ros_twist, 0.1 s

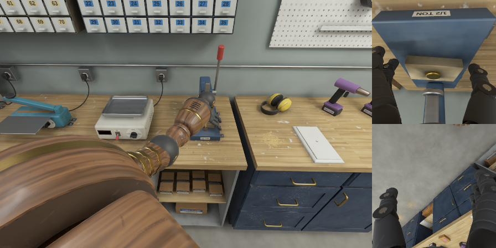R 436 -370 1299, 0 0 -100, 0 100 0, 126, tips 0 -75 145, 23 74 147, 0 74 147, -23 74 147. L 722 556 966, 32 25 -91, -63 78 0, 124, tips 0 72 145, 23 -85 141, 0 -70 147, -23 -83 142. Camera 110 61 1622, 53 55 -64, 72 -69 0

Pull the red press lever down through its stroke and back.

right_twist: {linear: {x: 0.000, y: 0.000, z: 0.000}, angular: {x: 0.00, y: 0.00, z: 0.00}}
right_gripper: {position: 0.126}
right_thumb: {thumb_x: 0.000, thumb_y: 0.000, thumb_z: 0.000}
right_index: {index_x: 0.000, index_y: 0.000, index_z: 0.000}
right_middle: {middle_x: 0.000, middle_y: 0.000, middle_z: 0.000}
right_ring: {ring_x: 0.000, ring_y: 0.000, ring_z: 0.000}
left_twist: {linear: {x: -0.116, y: -0.090, z: 0.067}, angular: {x: 0.00, y: 0.00, z: 0.00}}
left_gripper: {position: 0.126}
left_thumb: {thumb_x: 0.000, thumb_y: 0.000, thumb_z: 0.000}
left_index: {index_x: 0.000, index_y: -0.016, index_z: -0.013}
left_middle: {middle_x: 0.000, middle_y: 0.000, middle_z: 0.000}
left_ring: {ring_x: 0.000, ring_y: -0.039, ring_z: -0.026}
